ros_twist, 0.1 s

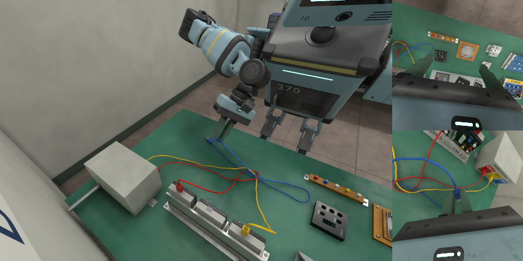R 574 -146 148, 53 -22 -82, 53 -67 52, 14. L 443 289 286, 0 0 -100, 0 100 0, 110. Base. Camera 936 49 536, -60 -46 -66, -58 81 -4

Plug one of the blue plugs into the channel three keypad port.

right_twist: {linear: {x: 0.193, y: 0.100, z: 0.067}, angular: {x: 0.67, y: -0.84, z: -0.47}}
right_gripper: {position: 0.000}
left_twist: {linear: {x: 0.000, y: 0.000, z: 0.000}, angular: {x: 0.00, y: 0.00, z: 0.00}}
left_gripper: {position: 0.110}
cmd_vel: {linear: {x: 0.000, y: 0.000}, angular: {z: 0.00}}
